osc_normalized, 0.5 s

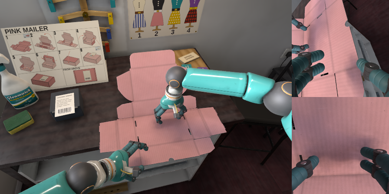R 541 -26 32, 0 -1 -100, 4 100 -1, 65, tips 0 -43 145, 12 39 146, -12 40 146. L 382 126 58, 34 -69 -64, -74 23 -64, 51, tips 0 35 145, 12 -33 146, -12 -33 147. Base. Camera 139 172 662, 64 -15 -75, -21 -98 1

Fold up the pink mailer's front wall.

[-0.005, 0.004, -0.123, 0.000, 0.000, 0.000, -0.03, 0.000, 0.000, 0.000, 0.000, 0.000, 0.000, 0.000, 0.000, 0.000, 0.070, -0.128, -0.289, -0.002, 0.014, -0.017, 0.21, 0.000, 0.000, 0.000, 0.000, 0.000, 0.000, 0.000, 0.000, 0.000, 0.000, 0.000, 0.000]
